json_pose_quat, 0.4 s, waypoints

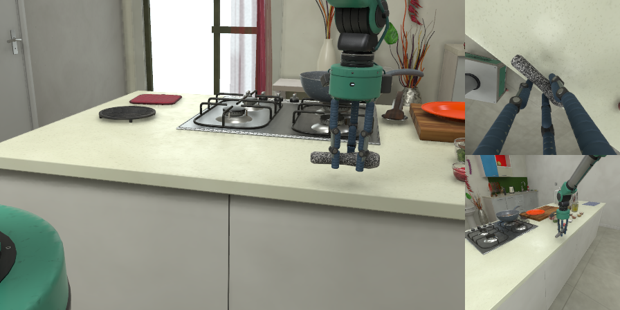R 687 448 54, 0 -1 -100, 56 83 -1, 41. Camera 232 -411 366, 22 93 -30, 97 -23 1
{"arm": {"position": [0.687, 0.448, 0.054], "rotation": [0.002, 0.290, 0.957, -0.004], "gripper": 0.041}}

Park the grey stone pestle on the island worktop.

{"arm": {"position": [0.568, 0.542, 0.062], "rotation": [0.000, 0.290, 0.957, -0.003], "gripper": 0.031}}
